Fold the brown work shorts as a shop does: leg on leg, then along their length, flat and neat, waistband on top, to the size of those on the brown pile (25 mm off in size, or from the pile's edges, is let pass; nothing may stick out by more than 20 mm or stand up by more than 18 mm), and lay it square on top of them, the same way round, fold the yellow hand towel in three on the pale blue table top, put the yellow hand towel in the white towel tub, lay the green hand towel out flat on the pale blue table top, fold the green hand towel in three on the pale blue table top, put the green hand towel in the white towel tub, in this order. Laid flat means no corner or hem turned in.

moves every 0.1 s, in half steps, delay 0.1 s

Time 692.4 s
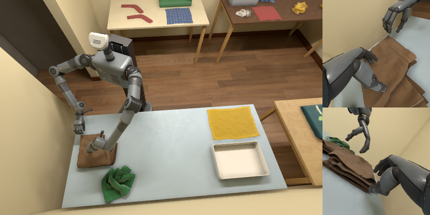C562 R332814360506576436508435424041t517518623i526576624m506576625r485576621e280750471 L373804324510599505599490502082t516503624i528404625m506404625r483404621e453716369

L498526500504508493500
L500546500
L502548500
L504540499
L504530501
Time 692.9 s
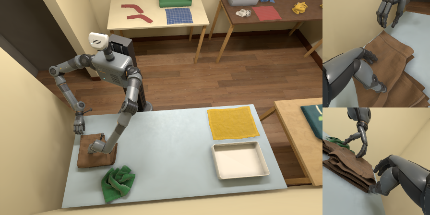C562 R332814360506576436508435424041t517518623i526576624m506576625r485576621e280750471 L373814324514599506599487499083t516503624i528404625m506404625r483404621e449723368

L501522502
L502514500
L502510500
hold
L500502500
